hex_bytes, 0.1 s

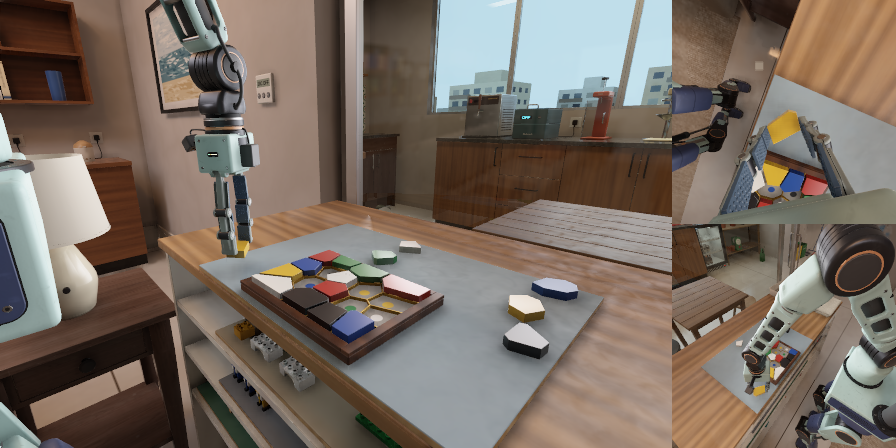R -184 199 597, 1 100 0, 18 0 98, 51. Base. Camera 271, -1 29 96, 100 2 0

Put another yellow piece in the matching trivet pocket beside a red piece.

71379E7EF8007E2754B15800800800
